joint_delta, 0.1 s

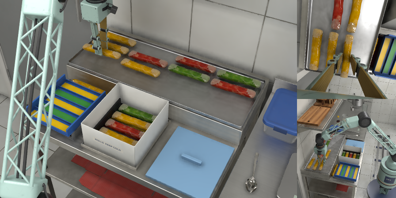R joints 70 39 81 0 60 -73, 325 -821 137, 0 1 -100, -5 100 1, 34. Torso joints 15. Base. Camera -560 349 1209, 35 -63 -69, -88 -48 0

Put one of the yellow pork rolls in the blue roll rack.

R500495491500516500499 B500500500
